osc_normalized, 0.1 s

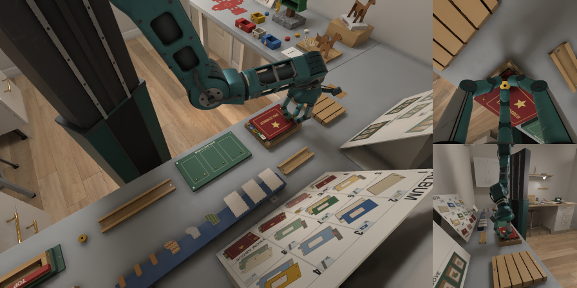R 365 337 55, 0 -1 -100, -15 -99 1, 13, tips 0 -14 151, 13 7 152, -13 8 152. Base. Camera 367 -233 607, -28 50 -82, 88 47 -1

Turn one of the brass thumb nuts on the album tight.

[0.000, 0.003, 0.002, -0.001, -0.014, -0.196, 1.00, 0.000, 0.000, 0.000, 0.000, 0.000, -0.006, 0.000, 0.000, 0.000, 0.000, 0.000, 0.000]
